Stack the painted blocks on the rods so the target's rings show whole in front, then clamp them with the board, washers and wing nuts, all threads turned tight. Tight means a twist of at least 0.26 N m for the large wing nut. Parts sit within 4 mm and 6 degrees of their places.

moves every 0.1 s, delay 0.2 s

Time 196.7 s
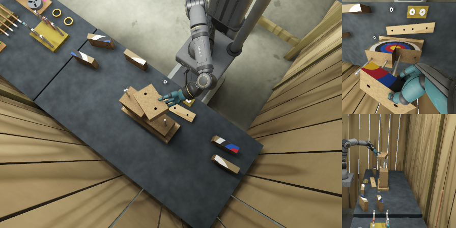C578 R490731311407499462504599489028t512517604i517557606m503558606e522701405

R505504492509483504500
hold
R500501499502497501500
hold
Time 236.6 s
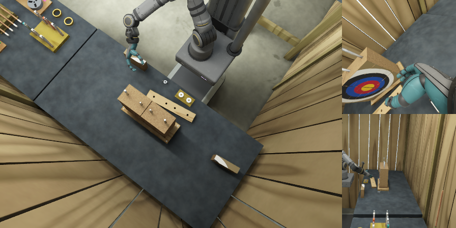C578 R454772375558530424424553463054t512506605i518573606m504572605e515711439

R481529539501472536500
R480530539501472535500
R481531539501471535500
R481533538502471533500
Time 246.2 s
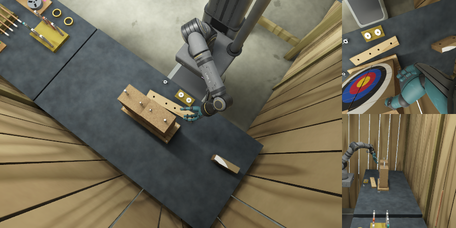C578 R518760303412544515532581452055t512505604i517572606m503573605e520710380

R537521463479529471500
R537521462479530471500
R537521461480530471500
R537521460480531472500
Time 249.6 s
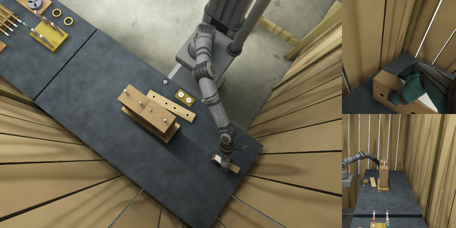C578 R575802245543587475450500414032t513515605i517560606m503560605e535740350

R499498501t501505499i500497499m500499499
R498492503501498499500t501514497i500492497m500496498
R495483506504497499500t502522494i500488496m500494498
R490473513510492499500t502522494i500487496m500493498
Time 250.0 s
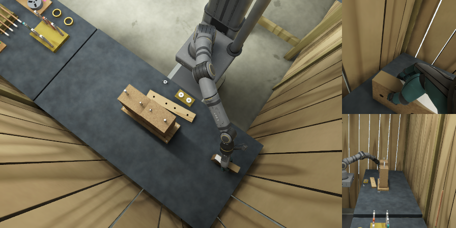C578 R575801246543587476450501413029t513517604i517558605m503559605e535740350

R484466523516486499500t502522494i500486496m501492498
R479461536522478500500
R477458548526471501500
R476456558528465504500i499486496
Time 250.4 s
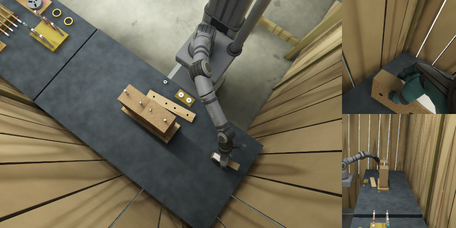C578 R571793251545589492460512409028t513518604i518558605m504559605e528737352

R475455564529462506500
R474454568527460510500e495492506
R473453569525460513500e501488506
R471452569522460518500e504483508
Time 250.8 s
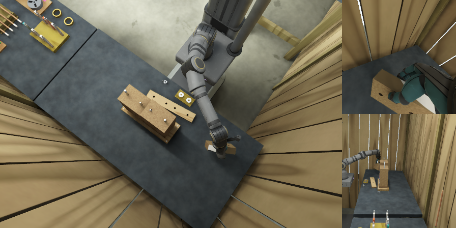C578 R563780271535588533492538408028t512518604i518558605m504559605e522735355

R469452567519460521500
R466453564516461525500
R463453560513461527500
R458454554511463530500
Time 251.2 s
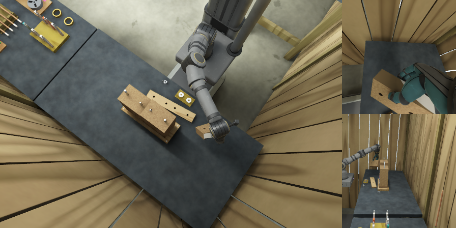C578 R552764294492580559521559422028t512518604i518558605m504559605e523729358

R453455549508463532500e504460535
R447456544507464534500e507456544
R441457540505465534500
R434460536505466534500t503522494
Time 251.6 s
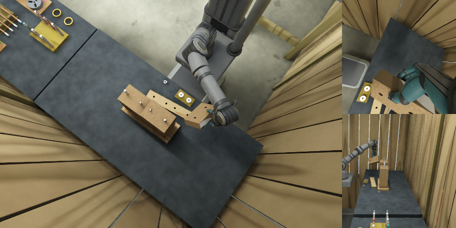C578 R538752307451568554528572436028t512518604i518558605m504559605e523717368

R429463532505467533500
R425468528506468531500
R424471526507469529500
R425479523510470525500
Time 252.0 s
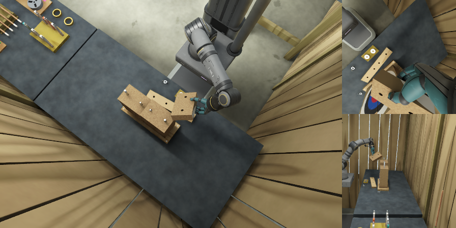C578 R517739317415543532522583448028t513518604i518558605m504559605e525704387

R428485521511472522500e586486547
R426490520514473520500e582497530
R421490521515472519500
R415489526517470517500
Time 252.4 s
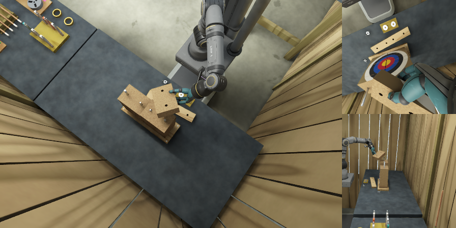C578 R491733323401515503513593466028t513518604i518558605m504559605e546698403

R412494530520468516500
R420500529521470514500
R434507525519474511500
R454508518515481508500
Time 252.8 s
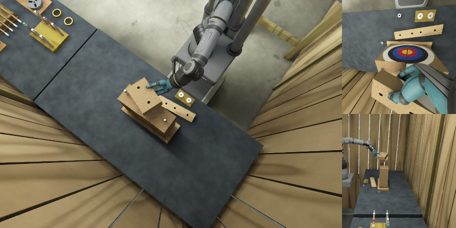C578 R468731330403503476506599486028t513518604i518558605m504559605e553699408

R473507510
Rt504522494
hold
hold
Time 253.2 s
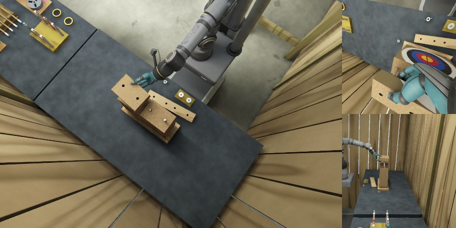C578 R457733334408500461500600500028t513518604i518558605m504559605e550699409

hold
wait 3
R500500499
hold
hold
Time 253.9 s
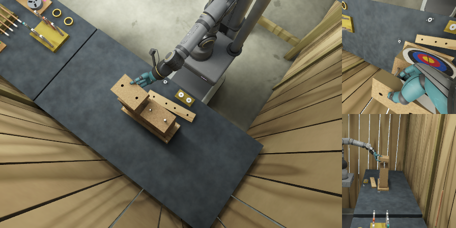C578 R457733334408500461500600500028t514518604i518558605m504559605e550698409

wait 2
R499501500500498501500
R499502499499496502500
R499503499499494502500
R498504499499494502500
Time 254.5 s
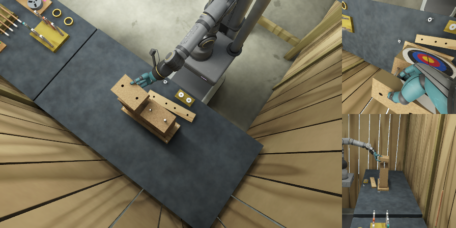C578 R457733333408500460500600500028t514518604i518558605m504559605e550699409

R499504499499495501500
R499505499
R500508500
R500512500t501522494
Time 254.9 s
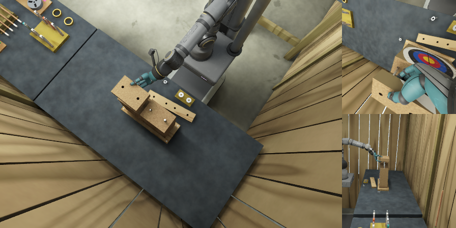C578 R457734333411497454498600499028t514518604i518558605m504559605e551699410

R499517500
R499521500
R498524500
R498526500
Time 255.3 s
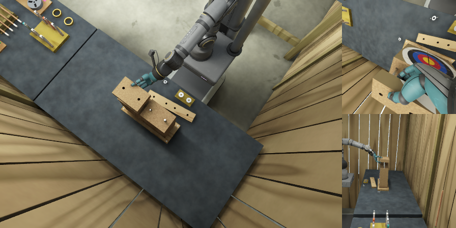C578 R457738333411497454498600498028t513518604i518558605m504559605e551699409

R498520500
hold
hold
hold
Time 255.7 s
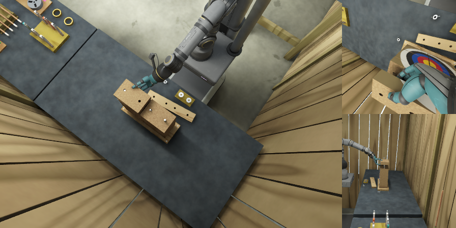C578 R456745333411497454498600499028t513518604i518558605m504559605e550698408

hold
R502502503t502516496i499489497m500494497
R505504506t501506499i500496499m500498499
R507505509t500499500i500501500m500501500
R507505510t500499500i500501500m500501500
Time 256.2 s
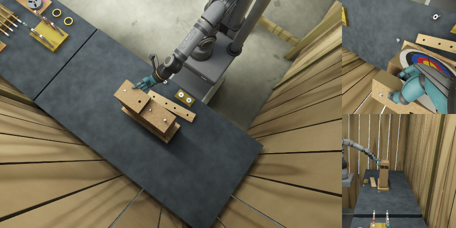C578 R457746333411497454498600498029t513517604i518558605m504559605e551699408

R508507511t500499500i500502500m500502500
R507507510t501498500i500502500m500502500
R505507508t501495500i500506500m500506500
R505505507t500490500i500511500m500511500
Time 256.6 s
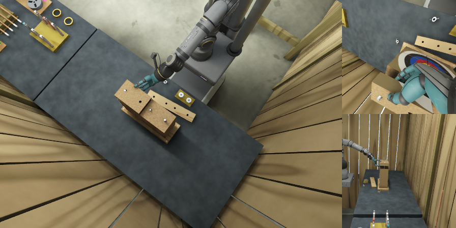C578 R459748336411497454498600498033t512515604i518560605m504561605e554699410

R505503507t500486500i500516500m500515500
R507503509500500499500t500484500i500518500m500519499
R512505511497504495500
R516509513492509490500e514504508
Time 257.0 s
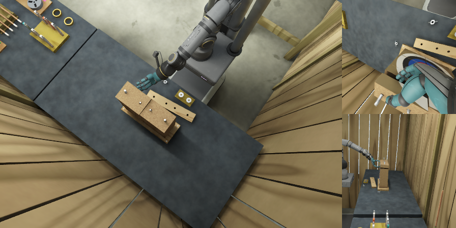C578 R461749338411497454498600498057t513504605i518573606m504574606e556700411

R520518510485516483500m500502500
R521526506480522477500i500501500
R521532500477525473500m500499501
R519534497476527471500
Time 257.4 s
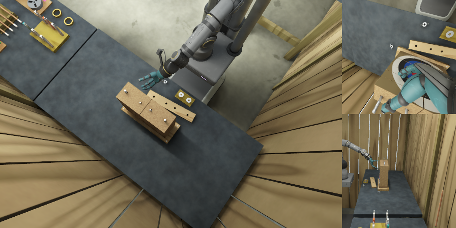C578 R466753342407503463508599489076t513495605i518583605m504585605e560701413

R518534494476527471500
R518533494476528471500
R518533493477528471500
R518533494477528471500
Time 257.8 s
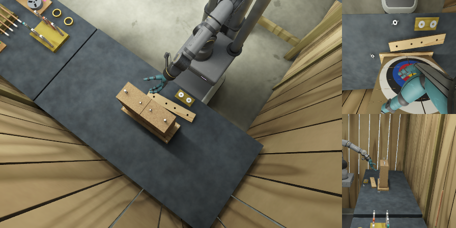C578 R473765342405529489530584455076t513495605i518584605m504584606e557700411

R518535494478528471500
R519536495478529471500
R520538497479530472500
R521539498479531472500
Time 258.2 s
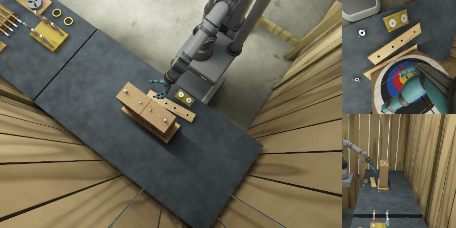C578 R479777341417556507534559427076t513495605i518584605m504584606e552699409

R521540498480531473500
R521540497480532473500
R520539495481533474500
R519538492481534474500
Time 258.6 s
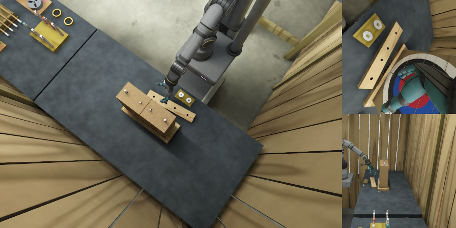C578 R486788341438577515522536409076t513495605i518584605m504584606e546698407

R518536489481535475500
R516533486481535476500
R513530482482535476500
R510528478483535477500
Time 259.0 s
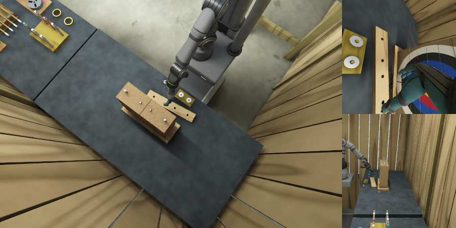C578 R494802338471595514489511401076t513495605i518584605m504584606e538698404

R506527478485530481500e463510480
R504525481489523486500
R501518488493514492500
R500511494
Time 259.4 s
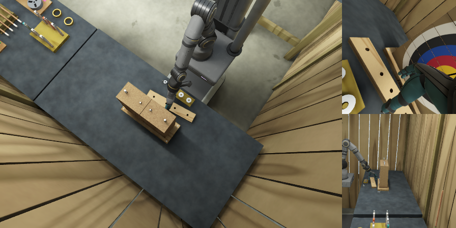C578 R497809332494600504460502408076t513495605i518584605m504584606e526701398

R499504498498503498500
hold
hold
hold
